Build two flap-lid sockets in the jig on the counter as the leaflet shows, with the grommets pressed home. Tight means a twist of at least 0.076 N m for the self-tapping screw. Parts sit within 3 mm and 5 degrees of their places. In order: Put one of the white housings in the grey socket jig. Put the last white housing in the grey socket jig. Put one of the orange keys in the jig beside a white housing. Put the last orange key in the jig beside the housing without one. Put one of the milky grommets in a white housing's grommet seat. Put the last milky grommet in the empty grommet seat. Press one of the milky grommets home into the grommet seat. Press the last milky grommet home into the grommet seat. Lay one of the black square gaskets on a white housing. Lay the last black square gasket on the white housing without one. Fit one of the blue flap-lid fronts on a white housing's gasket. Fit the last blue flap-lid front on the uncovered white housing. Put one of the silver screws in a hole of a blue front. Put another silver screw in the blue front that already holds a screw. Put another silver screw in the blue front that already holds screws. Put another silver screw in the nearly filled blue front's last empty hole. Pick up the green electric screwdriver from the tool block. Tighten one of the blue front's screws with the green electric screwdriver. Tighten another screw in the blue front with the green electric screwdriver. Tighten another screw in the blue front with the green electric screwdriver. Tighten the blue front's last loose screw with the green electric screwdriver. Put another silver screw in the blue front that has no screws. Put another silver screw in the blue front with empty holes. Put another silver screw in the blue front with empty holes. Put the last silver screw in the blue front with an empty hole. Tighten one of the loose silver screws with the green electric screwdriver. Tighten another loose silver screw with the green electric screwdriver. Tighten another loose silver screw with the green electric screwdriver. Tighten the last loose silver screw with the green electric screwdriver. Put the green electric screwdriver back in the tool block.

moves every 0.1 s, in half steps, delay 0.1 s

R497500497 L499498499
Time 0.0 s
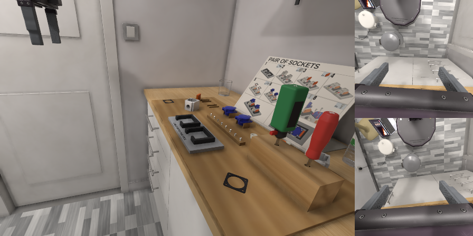C524 R430498307500600500474500597110e394434238 L419508373500600500474500597110e348441399

R501510493500494500500 L497510503500504500500
R507526484500486500500 L493528510500512500500e492502506
R517552471500476500500 L492550520500522500500e486508514
R526578459500464500500 L486568528500530500500
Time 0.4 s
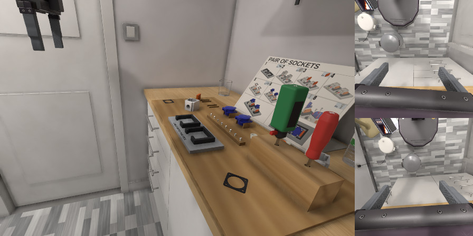C524 R432502305500600500467500594110e396434236 L418512375500600500481500598110e347442400

R530592451500456500500e550538454 L486580534501534499500
R532594450501454499500e550542454 L488584536501536499500
R532594450501454499500e546544458 L486584534500536500500
R529594450500454500500e546548464 L484582534500536500500
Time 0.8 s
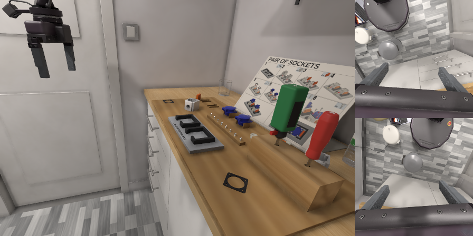C524 R439523295500600500438500578110e406442226 L416531383500600500508500600110e345448408

R530594449500454500500 L485568530501530499500e503536534
R532594450501454499500e539548471 L489552523501522499500
R530592451500454497500e541554473 L493530513500514500500
R529592450499456499500e539560474 L497510503
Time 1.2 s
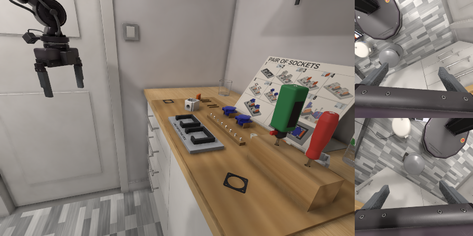C524 R446544284500600500414500551110e415453218 L413545390500600500528500596110e345455415

R525578457500462500500e531554477
R518556467500472500500e521540484
R508528483500484497500e513524493
R500508494
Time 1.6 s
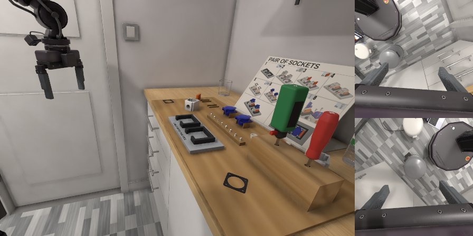C524 R451560276499600500404499527110e421464212 L414545390500600500529500596110e345456415

R497500500
hold
hold
hold
R499498499
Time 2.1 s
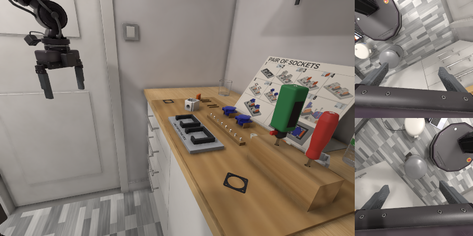C524 R451560276500600500403500526110e421465212 L414545390500600500529500596110e345456415

L496498499
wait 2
L499498499
R499498499
hold
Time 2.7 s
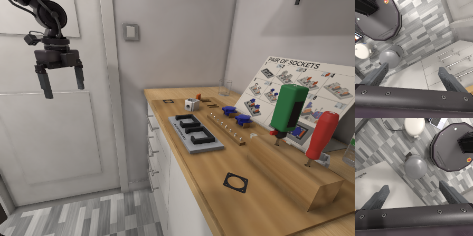C524 R451560276500600500403500526110e421465212 L414545390500600500529500596110e345456415

L497498500
L497496506500498497500
L496496513499494496500
L495496517496490496500e482508507
L495494523494488494500e476510507
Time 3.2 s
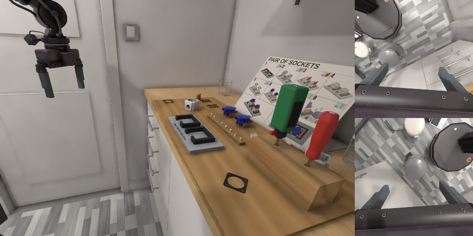C524 R452560275500600500403500526110e421465212 L413545391501600499527500596110e343457416

L496494527493486493500e469514512
L495496528490482490500e466522515
L493500530487480490500e462528516
L492502528487482490500e462534516
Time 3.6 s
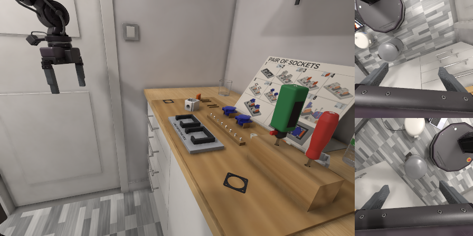C524 R452560276500600500403500526110e421465212 L413544397507600493516505599110e335461419

L493504524484482490500e461540518
L496510518480480489500e462546519
L499516513480482489500e466554520
L501518504477484489500e473562519
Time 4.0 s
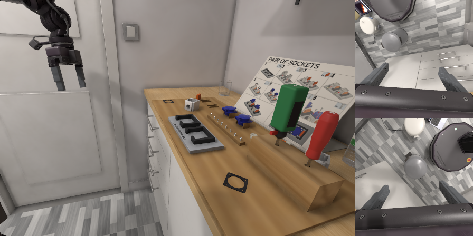C524 R451560276500600500403500526110e421465212 L412546403517597482502518598110e325470424

L507522493474488489500e479568519
L512526481474490489500e489572517
L519528469474494492500e505576518
L525528454473498493500e516580518
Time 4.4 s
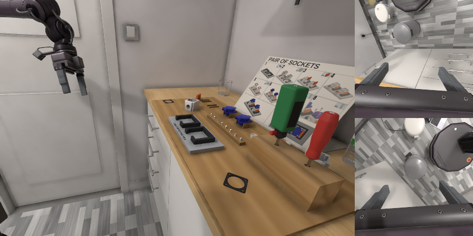C524 R451560276500600500403500526110e421465212 L414551402527590466495537593110e320486428

L530528443473502493500e526580517
L534524430474508492500e533578512
L536520420479512493500e548574511
L535514412482516496500e562564508
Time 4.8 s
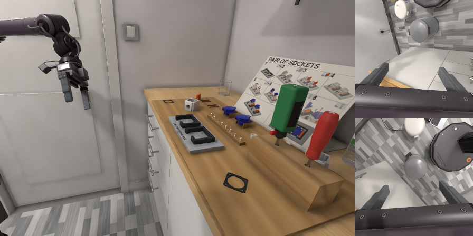C524 R451560276501600500403501526110e421465212 L421557390530579447499556583110e325502431

L537508405484518496500e569552503
L534508402489520497500e576544499
R497498497 L527506403491522497500e583526497
L521504406497524497500e582514493
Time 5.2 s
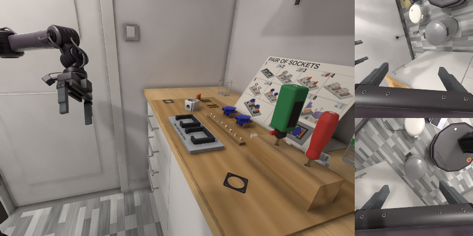C524 R451560276501600500403501526110e421465212 L429560369524571434511565575110e340514432

L514504411501524499500e583506489
L510504418504524499500e580496486
L506506428507524498500e578488483
L501506439510522498500e570480482
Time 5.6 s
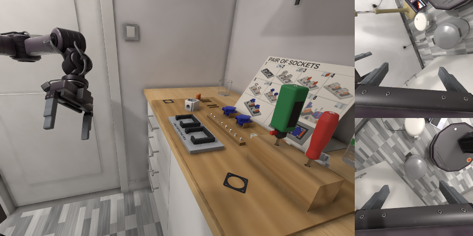C524 R451560276501600500403501526110e421465211 L433562349511571431526565571110e357515429

L498508448513520498500e565478479
L497510458513518498500e559474479
L497510466513516498500e548470479
L495510476513514498500e545470482
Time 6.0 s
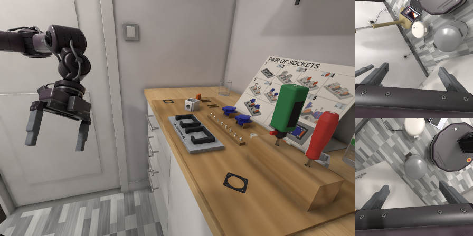C524 R451560275501600500403500526110e421465211 L434564337501577436538559571110e371510425

L497508483513512498500e538474481
L497508489511510500500e532480481
L497506492510506498500e524478487
L497504494507504498500
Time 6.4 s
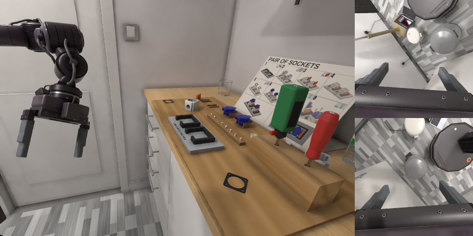C524 R451560275501600500403501526110e421465211 L433566333496583444546551573110e379504421

L497502497504504499500
hold
hold
hold
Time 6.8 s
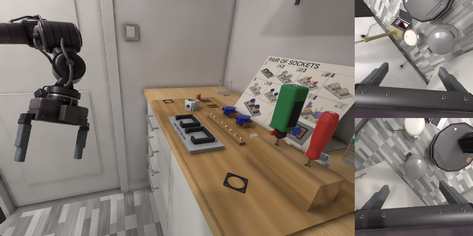C524 R451560275500600500403500526110e421465211 L433567333495585447548548573110e381502420

L499498501503500500500
L502502510510502498500
L506508520518506495500
L510514532532510492500
L513516544545514491500e543450461
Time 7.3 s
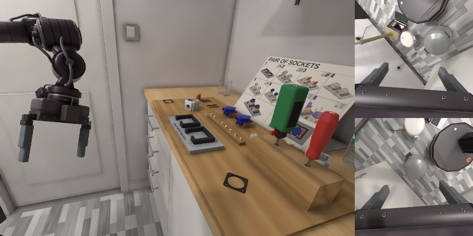C524 R451560275500600500403500526110e421465211 L434568335496589454550542576110e383500418

L518516548549514492500e546426450
L518514548548514494500e544422440
L513510541538512495500e533438446
L509504528527508495500e521454459
